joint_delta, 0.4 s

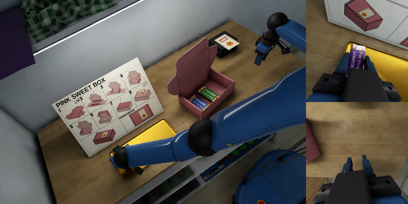R joints 0 -3 110 0 -99 0, 443 -216 93, 14 0 -99, 0 -100 0, 32. L joints 41 40 28 32 -47 -62, 612 566 26, 56 -3 -83, -5 -100 0, 47. Torso joints 776. Base. Camera 82 612 927, 55 -30 -78, -66 -72 -19

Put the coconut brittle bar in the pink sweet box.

R501499501500500499500 L501453638462421559494 B500500500
